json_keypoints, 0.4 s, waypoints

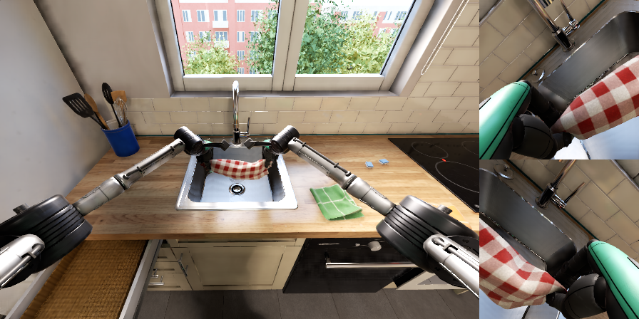R 645 -107 264, 8 0 -100, 99 8 8, 1, tips 16 34 125, 22 50 126, 4 49 126, -12 47 121, -27 56 108. L 640 121 260, 6 0 -100, -99 10 -7, 2, tips 15 -35 125, 19 -52 126, 5 -51 127, -13 -47 121, -27 -49 109. Base. Head 0 39. Camera 88 -1 733, 77 0 -63, 0 -100 0
{"right": {"points": [635.4, -107.7, 383.6, 634.5, -108.0, 263.2, 655.1, -106.4, 264.8], "thumb": [15.7, 33.8, 124.9], "index": [22.4, 50.0, 125.6], "middle": [4.4, 48.9, 126.3], "ring": [-12.1, 47.1, 121.1], "little": [-27.2, 55.6, 108.5]}, "left": {"points": [632.0, 121.3, 380.1, 629.1, 121.8, 259.6, 650.5, 119.7, 261.0], "thumb": [15.0, -34.6, 124.9], "index": [18.7, -51.6, 125.9], "middle": [4.5, -50.8, 126.6], "ring": [-12.8, -47.4, 121.3], "little": [-27.2, -48.9, 108.7]}, "base": [0.0, 0.0, 0.000], "head": [0.001, 0.680]}

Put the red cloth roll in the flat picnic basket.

{"right": {"points": [635.3, -107.4, 384.0, 634.7, -107.6, 263.6, 654.6, -106.1, 265.2], "thumb": [17.4, 59.4, 114.6], "index": [19.3, 35.8, 118.8], "middle": [4.9, 40.2, 121.4], "little": [-27.1, 55.7, 108.5]}, "left": {"points": [631.8, 121.9, 380.3, 629.7, 122.3, 259.9, 649.5, 120.3, 261.2], "thumb": [17.6, -61.5, 114.2], "index": [19.3, -35.2, 119.6], "middle": [4.9, -41.1, 121.5], "ring": [-12.7, -47.0, 121.2], "little": [-27.2, -49.0, 108.7]}, "base": [-0.6, 6.2, 0.000], "head": [0.003, 0.681]}
